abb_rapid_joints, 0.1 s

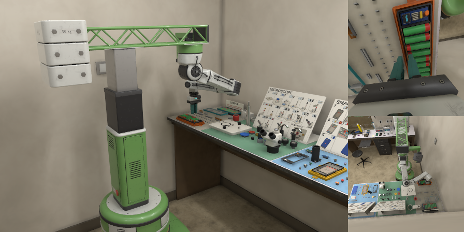R joints 3 68 -100 120 66 -92 28, 597 357 68, 0 0 -100, -100 -2 0, 16. Torso joints 399. Base. Camera -643 -1448 671, 49 83 -28, 86 -51 -3
MoveAbsJ [2.6,67.9,-100.5,120.5,65.8,-92.4,28.3], vmax, fine, tool0;
g_MoveTo 16.0;
Set_torso [399.2];
Set_base [0.0,0.0,0.0];

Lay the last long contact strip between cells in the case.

MoveAbsJ [9.7,69.8,-101.4,120.0,66.9,-90.6,21.1], vmax, fine, tool0;
